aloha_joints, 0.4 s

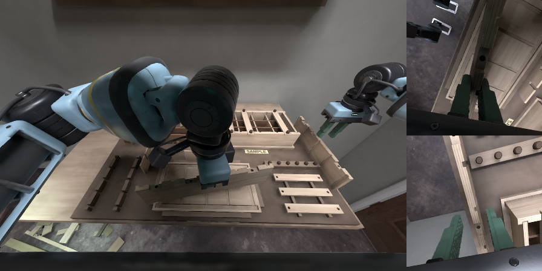R joints 121 62 -99 81 -85 90 20, 532 -461 1015, 1 1 -100, 2 100 1, 34. L joints 113 11 -76 116 98 -101 -154, 325 -11 1068, 0 -2 -100, 99 17 0, 12. Torso joints 451. Base. Head 0 45. Camera 169 0 1368, 71 0 -71, 0 -100 0
[1.978, 0.195, -1.324, 2.033, 1.711, -1.766, -2.682, 0.11, 2.119, 1.080, -1.724, 1.407, -1.482, 1.576, 0.344, 0.31, 0.451, 0.000, 0.000, 0.000, 0.001, 0.784]

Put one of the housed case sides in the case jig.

[1.899, 0.210, -1.395, 2.104, 1.617, -1.717, -2.836, 0.00, 2.117, 1.080, -1.725, 1.407, -1.483, 1.574, 0.344, 0.31, 0.451, 0.000, 0.000, 0.000, 0.004, 0.782]
